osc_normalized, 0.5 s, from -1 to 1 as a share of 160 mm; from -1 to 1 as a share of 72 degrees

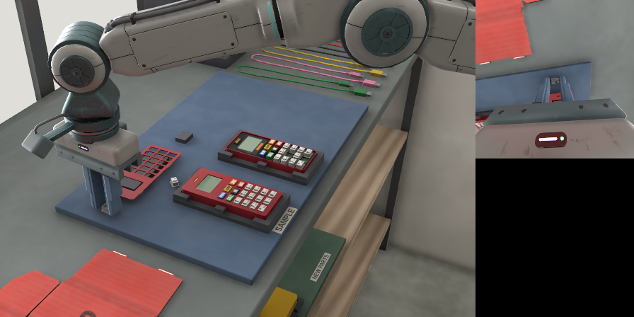R 723 281 29, 1 -1 -100, 99 -15 1, 19. Camera 301 816 556, 31 -76 -57, -92 -38 0

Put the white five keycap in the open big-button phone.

[0.002, 0.000, -0.003, 0.000, 0.000, -0.007, 0.86]
